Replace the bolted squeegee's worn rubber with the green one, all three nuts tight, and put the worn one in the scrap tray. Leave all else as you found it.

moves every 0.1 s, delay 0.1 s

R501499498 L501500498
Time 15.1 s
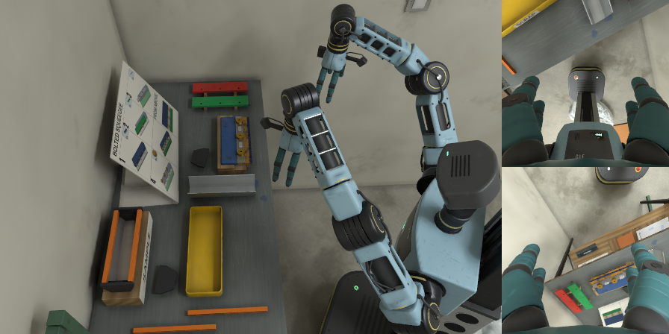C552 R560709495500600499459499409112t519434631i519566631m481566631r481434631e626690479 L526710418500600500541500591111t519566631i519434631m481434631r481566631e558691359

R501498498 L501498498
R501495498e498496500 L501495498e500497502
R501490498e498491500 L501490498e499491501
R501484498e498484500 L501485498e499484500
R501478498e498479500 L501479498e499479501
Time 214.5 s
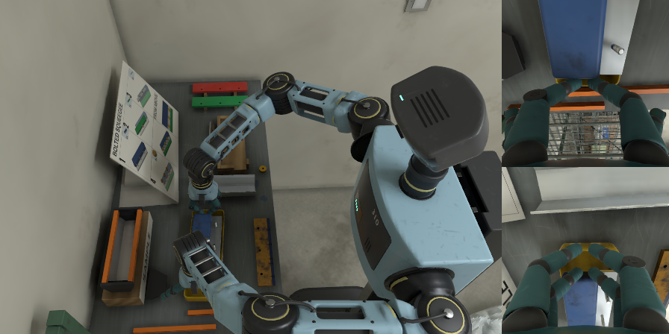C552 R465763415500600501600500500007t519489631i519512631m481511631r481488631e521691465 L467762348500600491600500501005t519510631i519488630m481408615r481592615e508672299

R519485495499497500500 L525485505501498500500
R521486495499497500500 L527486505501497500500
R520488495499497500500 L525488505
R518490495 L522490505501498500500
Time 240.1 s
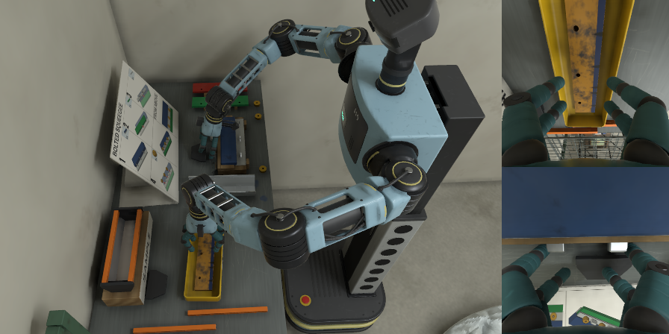C552 R459773486474597499504500400091t519449631i519556631m481528631r481475630e527697537 L467758383500599484600501501052t519534630i519466631m481466630r481534631e517672341

Rt500510501i500483502m500518501r500489502 L537459485508498499500i500499500
Rt500508500i500487501m500519500r500486501 L548459480510497499500
Rt500506501i500489502r500488501 L552460479510497499500
Rt500506501i500491501r500490500 L546466481509498499500
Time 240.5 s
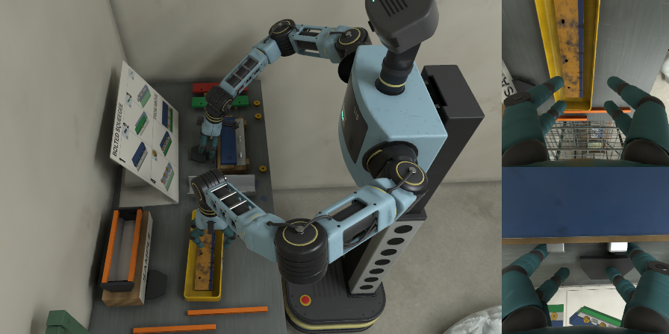C552 R459773487474597499504500400092t519448631i519556631m481542632r481465632e527697537 L478745378499600492600501503054t519535631i519465631m481465630r481534631e529665326

Rt500510501i500483502m500495500r500499500 L536474485507498499500
Rt500516501i500475502m500483500r500511499 L523485491
Rt500519501i500470501m500478499r500518498 L512493496502499499500
Rt500520500i500469500m500485499
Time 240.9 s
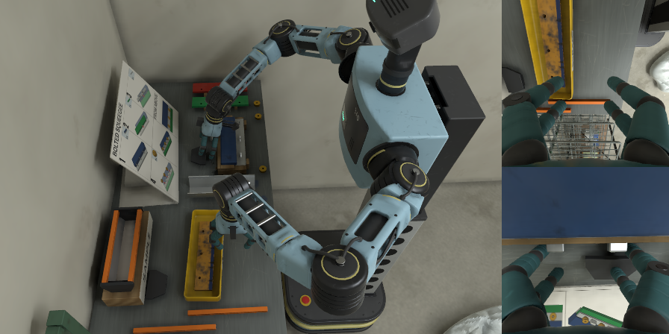C552 R459773486474597499504500400091t519448631i519556631m481537632r481466632e527697537 L489737374499600500600501505054t519535631i519465631m481465630r481534631e539665317

Rt500517500i500475501m500499500r500505499
Rt500512501i500481502m500514501r500493501
Rt500509501i500485502m500518501r500488502
Rt500507501i500488501m500517500r500487501
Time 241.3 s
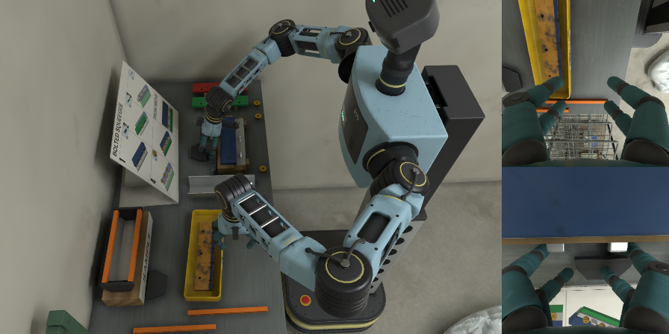C552 R459773487474597499504500400091t519448631i519556631m481533632r481472631e527697537 L490737374500600500600500505054t519535631i519465631m481465630r481534631e539665317

Rt500506501i500490502r500489501
Rt500508501i500488502m500501500r500495500
Rt500513501i500479502m500489500r500505500
R501498500t500519501i500469501m500479499r500516498
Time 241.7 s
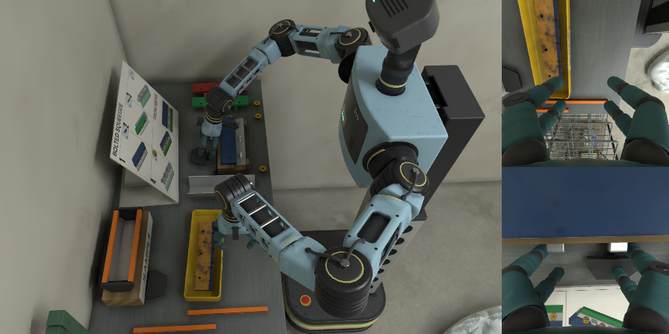C552 R459773486474597499504500400092t519448631i519557631m481545632r481461632e527697537 L490737374500600500600500505054t519535631i519465631m481465630r481534631e539665317

R500495500r500516498
R499491500t500520500i500468500m500490499
R498485500t500514500i500477501m500501500r500498500
R499480500500500501500t500510501i500483502m500509501r500490501 L501499500
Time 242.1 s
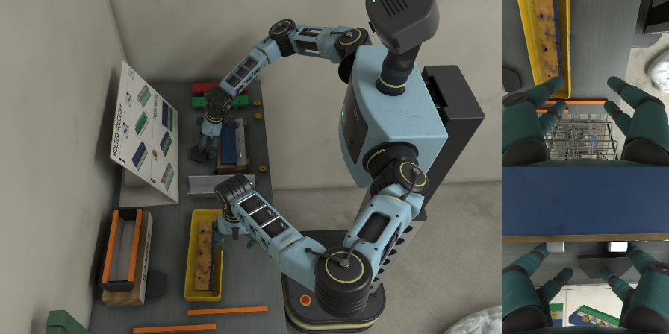C552 R458772486474597499504500400091t519449631i519556631m481527631r481476630e527697537 L490737374500600500600500505054t519535631i519465631m481465630r481534631e539665317

R501474500500500502500t500508501i500486502m500512501r500486502
R502470500500500503500t500506501i500489502m500512501r500487501
R503469501500500504500t500505501i500491501m500510500r500490500
R506473502500500506500t500506501m500506500
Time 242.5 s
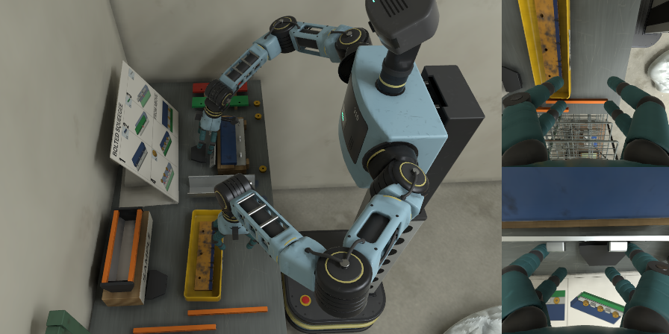C552 R458763486472596499504500400092t519448631i519556631m481539632r481462632e528694540 L490737374500600500600500505054t519535631i519465631m481465630r481534631e539665317

R512482503500500511500t500511501i500482502m500495500r500504500
R519490504500500516500t500517501i500473501m500484499r500515499
R526496505499500520500t500519500i500470500m500481498r500518498
R529498506499499522500t500519500
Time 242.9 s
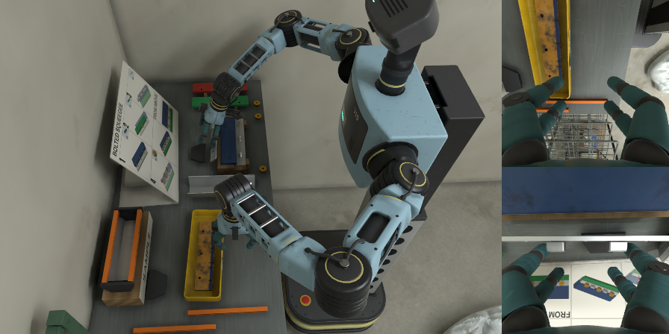C552 R462758487459591499504501400091t519448631i519556631m481533632r481468632e535692546 L490737374500600500600500505054t519535631i519465631m481465630r481534631e539665317

R527499505498499520500t500515501i500477502m500499500r500501500
R521500503499499516500t500511501i500482502m500509501r500492501
R513500501499499510500t500508501i500486502m500514502r500487502
Rt500506501i500489502m500514501r500487501
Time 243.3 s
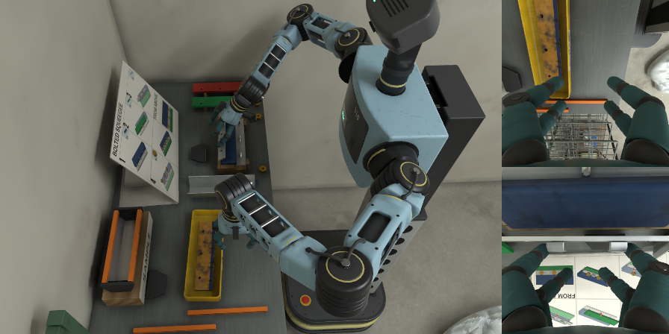C552 R469757489441580498504501400092t519448631i519556631m481530632r481471631e544691551 L490737374500600500600500505054t519535631i519465631m481465630r481534631e539665317

R503500500t500505501i500491501m500511500r500489500
Rt500505501i500492502m500508500r500492500
Rt500509501i500485502m500498500r500501500
Rt500515501i500476502m500487499r500512499
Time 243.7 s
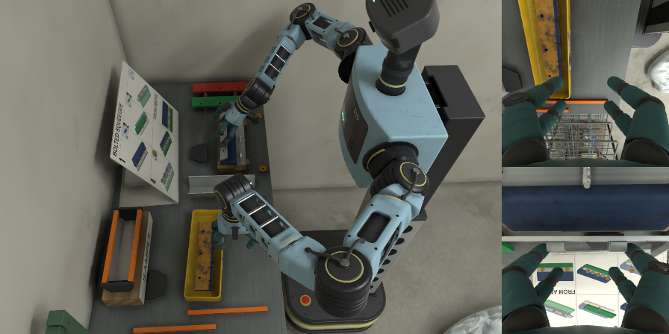C552 R470757489438579497505500400093t519447631i519557631m481543632r481459632e545691552 L490737374500600500600500505054t519535631i519465631m481465630r481534631e539665317

R503500500t500519500i500469500m500481498r500519498
R505502500t500519500
R507504500t500516500i500474501m500495499r500506499
R506505500t500512501i500481502m500506501r500494501
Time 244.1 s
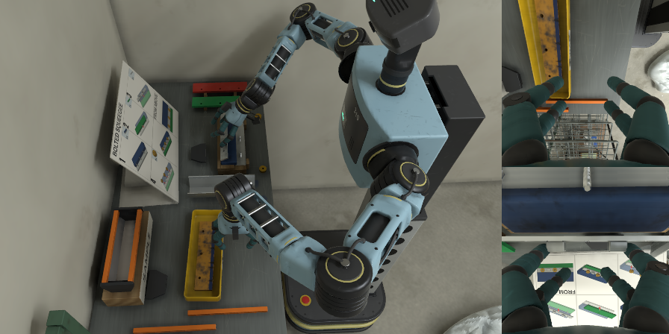C552 R471758489439579497505500400091t519448631i519555631m481526631r481475630e545691552 L490737374500600500600500505054t519535631i519465631m481465630r481534631e539665317

R504505500t500509501i500485501m500512501r500488501
R504505500t500507501i500488501m500513501r500487501
R504504500t500506501i500490501m500512500r500489500
R504502500t500505501i500492501m500509500r500491500
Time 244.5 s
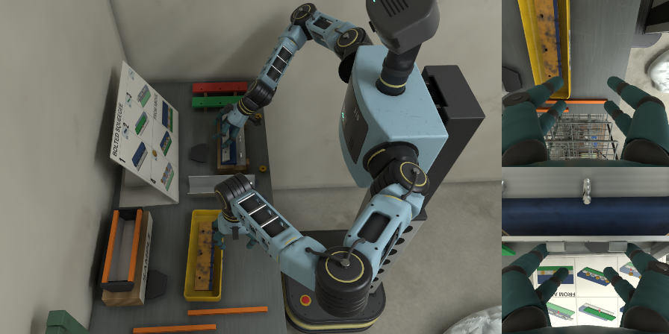C552 R472760489439579497505500400092t519448631i519556631m481537632r481464631e546692552 L490737374500600500600500505054t519535631i519465631m481465630r481534631e539665317

R504501500t500507501i500489502m500504500r500496500
R505502500t500512501i500482502m500494500r500506500
Rt500518501i500472501m500483499r500516499
R503502500t500520501i500470501m500482499r500518499
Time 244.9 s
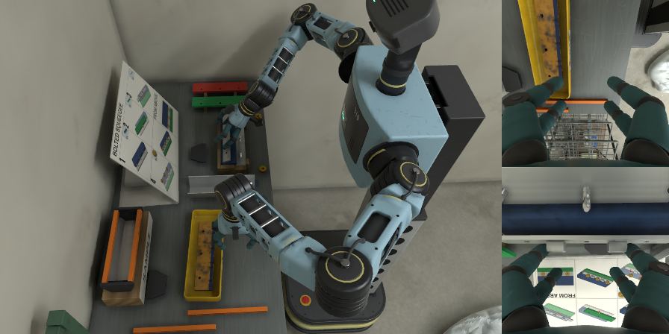C552 R473760489438579497505500400092t519448631i519556631m481539632r481462631e546692552 L490737374500600500600500505054t519535631i519465631m481465630r481534631e539665317

hold
R499501500t500514501i500478502m500501500r500499500
Rt500511501i500484502m500510501r500490501
Rt500508501i500487502m500514501r500486501
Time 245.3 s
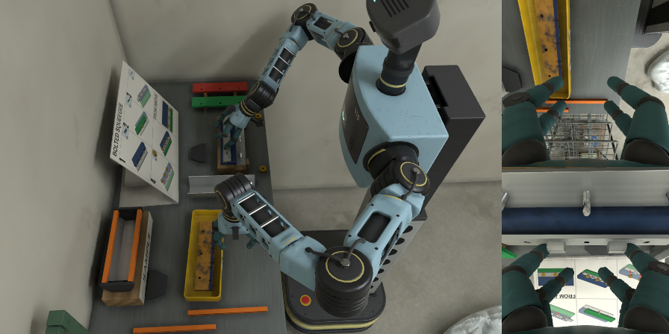C552 R473761489438579497505500400091t519448631i519556631m481527631r481474631e546692552 L490737374500600500600500505054t519535631i519465631m481465630r481534631e539665317

Rt500507501i500490502m500513501r500487501
Rt500505501i500491502m500510500r500490500
Rt500506501i500490502m500505500r500495500
R500500500t500511501i500482502m500495500r500505500
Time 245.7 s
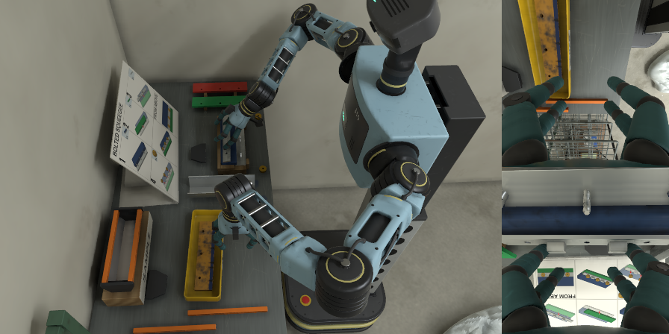C552 R473761489439579497505500400093t519448631i519557631m481541632r481460632e546692552 L490737374500600500600500505054t519535631i519465631m481465630r481534631e539665317

Rt500509501i500485502m500493500r500507500
Rt500502500i500496501m500498500r500502500
Rt500498500i500502500m500505500r500495500
Rt500496500i500504500m500508500r500492500
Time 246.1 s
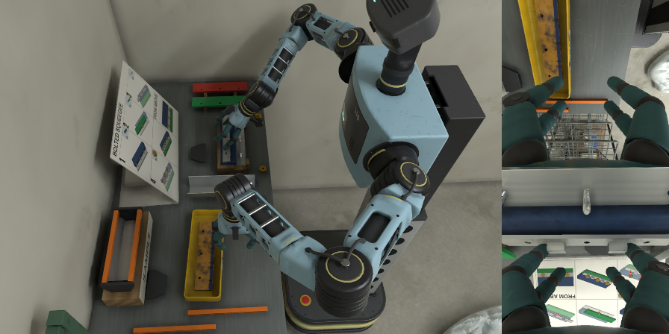C552 R473761489439579497505500400094t519447631i519557631m481538632r481464632e546692552 L490737374500600500600500505054t519535631i519465631m481465630r481534631e539665317

Rt500495500i500505500m500510500r500490500
Rt500490500i500509500m500518499r500480499
Rt500495500i500504500m500516499r500482499
Ri500498500m500512499
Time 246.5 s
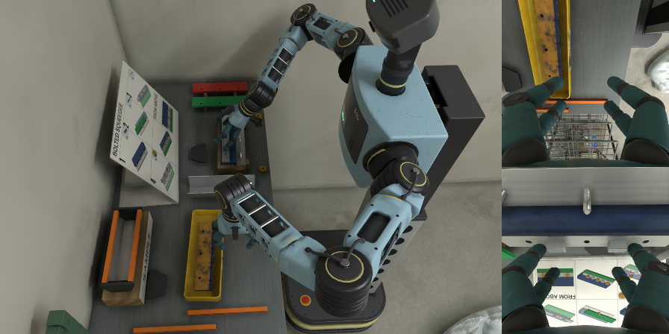C552 R473761489439579497505500400110t519439631i519565631m481552632r481448632e546692552 L490737374500600500600500505054t519535631i519465631m481465630r481534631e539665317

hold
hold
R501498500i500499500
R502491499
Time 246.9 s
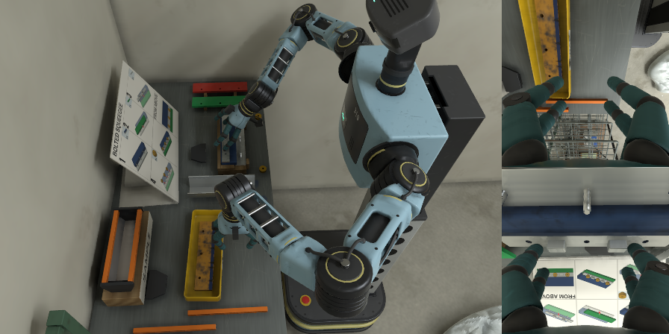C552 R473761489439579497505500400106t519439631i519561631m481560632r481440631e546692552 L490737374500600500600500505054t519535631i519465631m481465630r481534631e539665317

R503484499
R503482500500501496500
R503484500500501492500e494490500
R502489500501500484500
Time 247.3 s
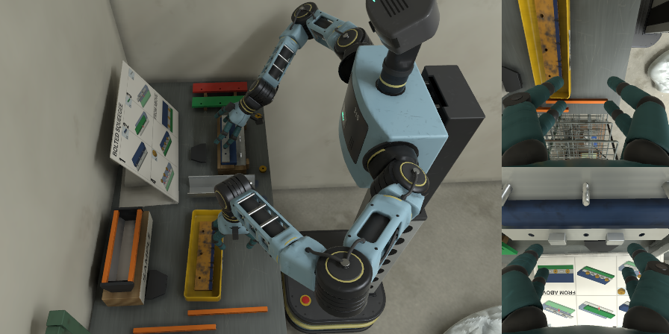C552 R473756489440580497504500400106t519439631i519561631m481560632r481440631e546690552 L490737374500600500600500505054t519535631i519465631m481465630r481534631e539665317

R502491500501500478500
R501493500501500474500
R502493499501500473500
R502494499501499477500
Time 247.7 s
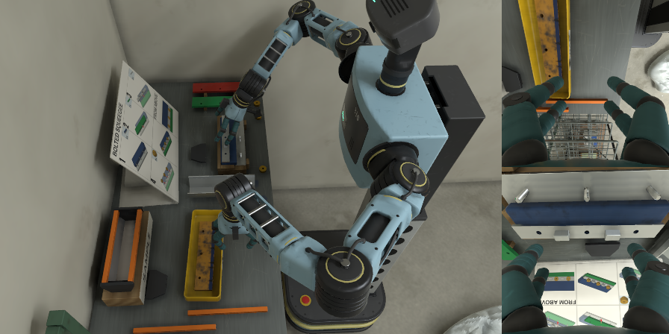C552 R474754489460592499504500400106t519439631i519561631m481560632r481440631e540688550 L490737374500600500600500505054t519535631i519465631m481465630r481534631e539665317

R502494498501499483500
R502496499501500490500
R502498499500500495500
hold
